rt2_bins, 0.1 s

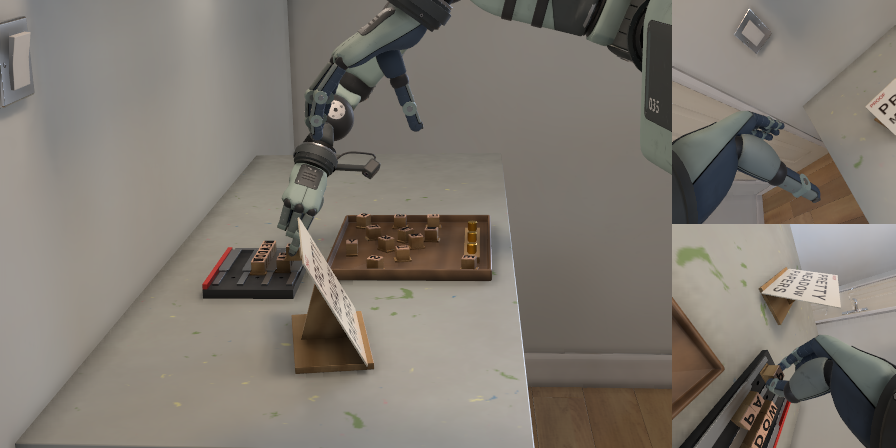R 580 -258 63, 33 -7 -94, 20 98 0, 6, tips 13 27 104, 13 52 105, 5 38 52, -8 35 47. L 522 213 328, 0 0 -100, -100 0 0, 81, tips 13 10 103, 18 -89 104, 3 -89 105, -11 -90 102. Base. Camera 642 1304 540, -8 -96 -28, -100 9 -4

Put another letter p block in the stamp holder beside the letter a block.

0 133 133 128 128 128 127 255 128 128 128 128 128 128 128 128 128 128 128 128 128 128 128 128 128 128 0 128 128 128 128 128 128 128 128 128 128 128 128 128 128 128
